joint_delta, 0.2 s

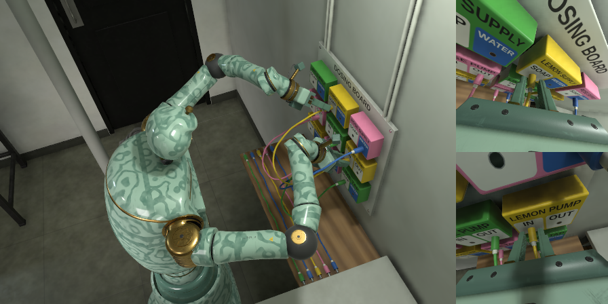R joints 105 26 -82 99 80 -99 -77, 636 -81 352, 77 3 -64, 2 -100 -2, 24. L joints 120 30 -83 97 89 -80 -67, 628 62 471, 78 -29 -55, 4 -86 50, 24. Torso joints 286. Camera 156 -826 1423, 9 65 -76, 96 -27 -11

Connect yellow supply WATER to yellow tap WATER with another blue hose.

R528505503528555457544500 L523514501528526473522500
